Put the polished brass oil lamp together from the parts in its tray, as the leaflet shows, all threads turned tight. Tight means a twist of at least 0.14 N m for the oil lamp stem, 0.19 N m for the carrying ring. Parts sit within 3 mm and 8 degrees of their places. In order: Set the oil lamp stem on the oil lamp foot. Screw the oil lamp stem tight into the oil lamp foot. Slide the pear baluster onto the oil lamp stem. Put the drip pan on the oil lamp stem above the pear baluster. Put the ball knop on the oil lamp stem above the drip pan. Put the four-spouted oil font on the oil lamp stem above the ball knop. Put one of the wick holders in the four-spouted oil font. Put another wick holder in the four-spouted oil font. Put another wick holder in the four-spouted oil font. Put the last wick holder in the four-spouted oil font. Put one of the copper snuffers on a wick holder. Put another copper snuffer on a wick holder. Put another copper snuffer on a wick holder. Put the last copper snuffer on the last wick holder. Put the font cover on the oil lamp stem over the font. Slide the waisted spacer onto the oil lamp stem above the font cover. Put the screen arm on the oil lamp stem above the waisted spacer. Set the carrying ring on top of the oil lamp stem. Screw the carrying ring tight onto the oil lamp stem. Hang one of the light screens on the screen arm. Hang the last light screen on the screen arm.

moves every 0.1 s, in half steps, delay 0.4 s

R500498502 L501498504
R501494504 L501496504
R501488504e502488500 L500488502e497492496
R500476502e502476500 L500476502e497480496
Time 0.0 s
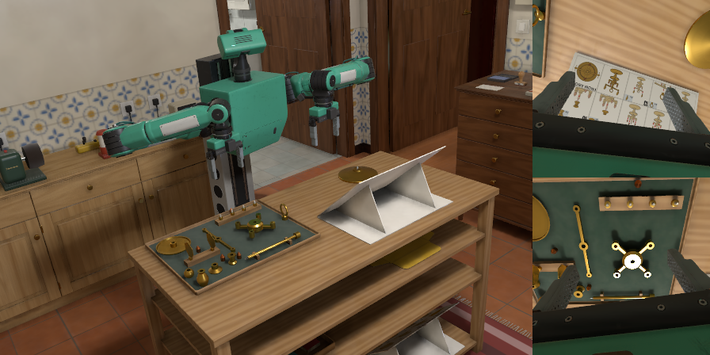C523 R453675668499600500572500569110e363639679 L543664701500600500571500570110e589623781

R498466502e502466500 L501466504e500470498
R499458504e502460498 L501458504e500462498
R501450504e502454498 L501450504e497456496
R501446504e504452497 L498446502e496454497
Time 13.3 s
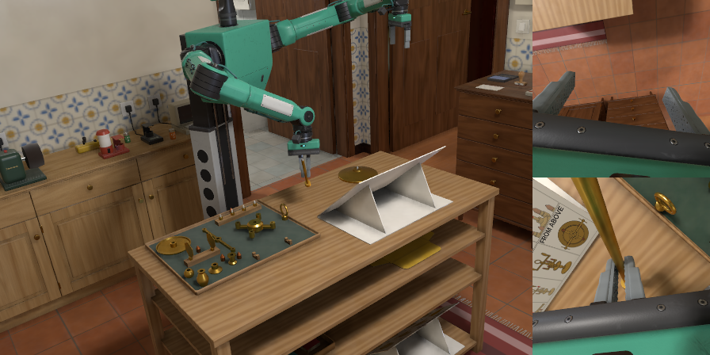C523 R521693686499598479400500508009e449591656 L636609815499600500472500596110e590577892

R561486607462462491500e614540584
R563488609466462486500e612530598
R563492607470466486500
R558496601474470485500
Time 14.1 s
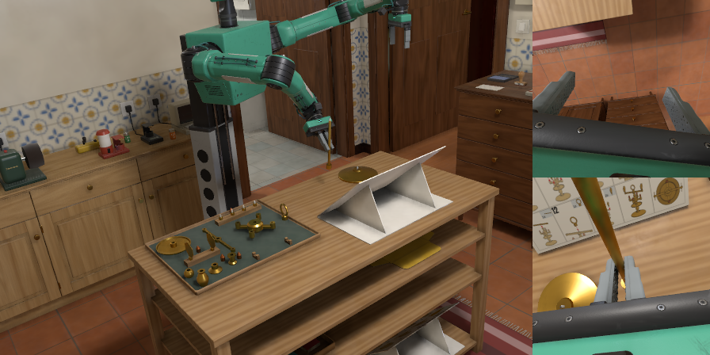C523 R549687732533571438412500453009e503596689 L636609815499600500472500596110e590578892

R498500502e500508502
Re497504496
hold
hold
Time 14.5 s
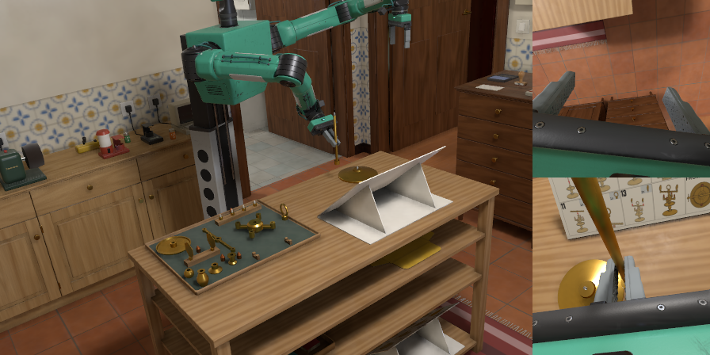C523 R556688744545562435418500443009e514599705 L636609815499600500472500596110e590578892

hold
hold
R496498497
hold
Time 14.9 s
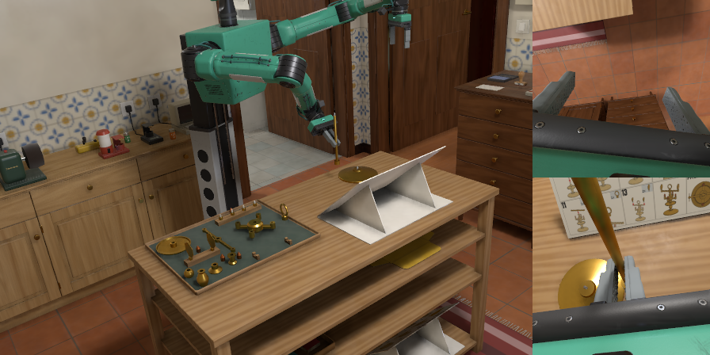C523 R556688744545562436418500443009e514600705 L636609815499600500472500596110e590577892

hold
hold
R517498510
R541498521500500498500
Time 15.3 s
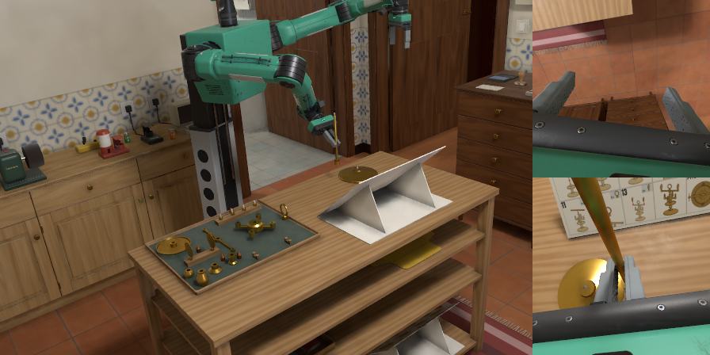C523 R556688744545562436418500443009e514600705 L636609815499600500472500596110e590577892

R554500527
R554502529
R552504525e517510538
R545506522e515510534
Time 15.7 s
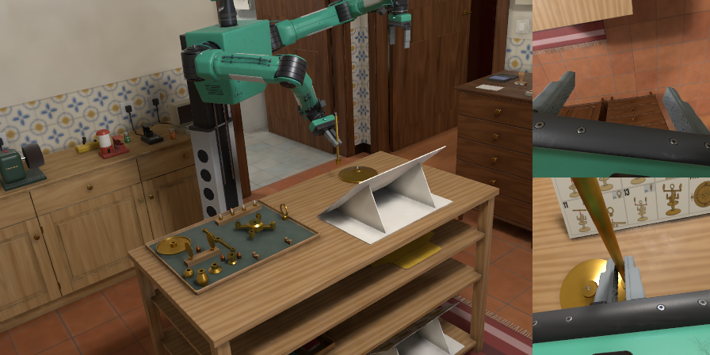C523 R559688745545562435418500443009e515600706 L636608815499600500472500596110e590577892

R539510521e512516533
R533516518e510518529
R522520511
R513522506
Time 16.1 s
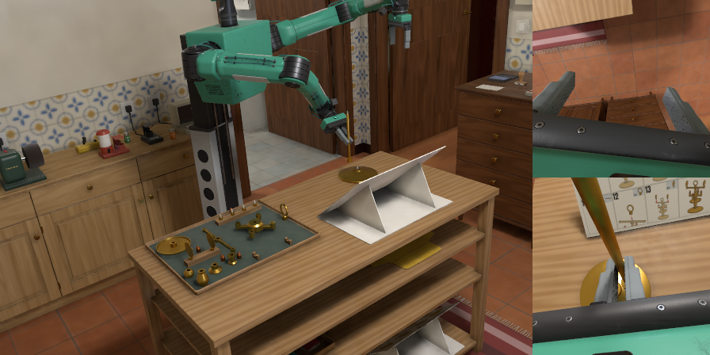C523 R571690750545562435418500443009e518602713 L636609815499600500472500596110e590577892

R504520501
R498520500
R498518500
R498514500
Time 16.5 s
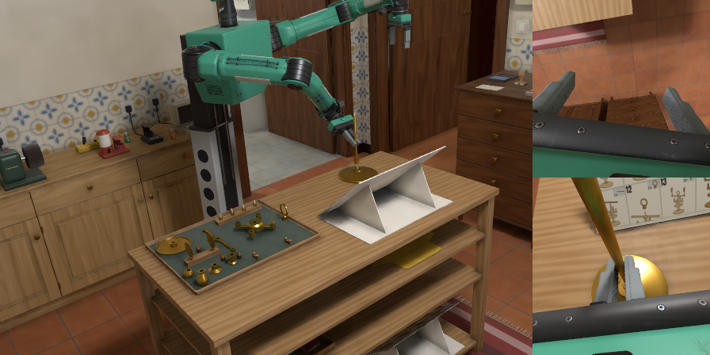C523 R578694754545562435418500443009e520606719 L636609815499600500472500596110e590578892

R496508501
R496502499500500498500
R496500501
hold
